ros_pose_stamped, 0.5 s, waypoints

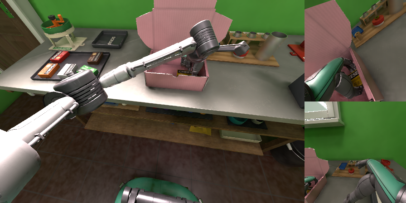R 502 -364 216, 37 62 -69, 93 -25 27, 96, tips 15 -12 123, 23 106 124, 6 106 125, -10 40 66, -21 39 60. L 585 -70 21, 0 0 -100, -100 1 0, 46, tips 15 -15 124, 24 -76 125, 6 -77 125, -10 -43 56, -22 -42 51. Base. Head 10 41. Camera 176 14 363, 58 13 -80, 17 -98 -4
right_pose: {position: {x: 0.5021, y: -0.3644, z: 0.2160}, orientation: {x: -0.698, y: -0.600, z: -0.371, w: 0.123}}
right_gripper: {position: 0.0960}
right_thumb: {thumb_x: 0.0151, thumb_y: -0.0123, thumb_z: 0.1230}
right_index: {index_x: 0.0232, index_y: 0.1056, index_z: 0.1243}
right_middle: {middle_x: 0.0061, middle_y: 0.1063, middle_z: 0.1253}
right_ring: {ring_x: -0.0101, ring_y: 0.0401, ring_z: 0.0664}
right_little: {little_x: -0.0214, little_y: 0.0393, little_z: 0.0599}
left_pose: {position: {x: 0.5847, y: -0.0702, z: 0.0206}, orientation: {x: 0.704, y: -0.710, z: -0.001, w: 0.002}}
left_gripper: {position: 0.0465}
left_thumb: {thumb_x: 0.0150, thumb_y: -0.0149, thumb_z: 0.1243}
left_index: {index_x: 0.0238, index_y: -0.0763, index_z: 0.1254}
left_middle: {middle_x: 0.0062, middle_y: -0.0765, middle_z: 0.1254}
left_ring: {ring_x: -0.0104, ring_y: -0.0432, ring_z: 0.0555}
left_little: {little_x: -0.0222, little_y: -0.0419, little_z: 0.0510}
base: {forward: 0.0000, left: 0.0000, turn_left: 0.000}
head: {pan: 0.174, tilt: 0.714}

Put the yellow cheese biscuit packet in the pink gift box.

right_pose: {position: {x: 0.5021, y: -0.3642, z: 0.2160}, orientation: {x: -0.698, y: -0.600, z: -0.371, w: 0.123}}
right_thumb: {thumb_x: 0.0149, thumb_y: -0.0120, thumb_z: 0.1231}
right_index: {index_x: 0.0226, index_y: 0.1056, index_z: 0.1243}
right_middle: {middle_x: 0.0054, middle_y: 0.1063, middle_z: 0.1253}
right_ring: {ring_x: -0.0102, ring_y: 0.0402, ring_z: 0.0663}
right_little: {little_x: -0.0212, little_y: 0.0393, little_z: 0.0599}
left_pose: {position: {x: 0.5847, y: -0.0699, z: 0.0209}, orientation: {x: 0.704, y: -0.710, z: -0.001, w: 0.002}}
left_gripper: {position: 0.0656}
left_thumb: {thumb_x: 0.0148, thumb_y: -0.0056, thumb_z: 0.1245}
left_index: {index_x: 0.0236, index_y: -0.0871, index_z: 0.1255}
left_middle: {middle_x: 0.0063, middle_y: -0.0874, middle_z: 0.1257}
left_ring: {ring_x: -0.0104, ring_y: -0.0412, ring_z: 0.0595}
left_little: {little_x: -0.0217, little_y: -0.0404, little_z: 0.0535}
base: {forward: 0.0000, left: 0.0001, turn_left: 0.000}
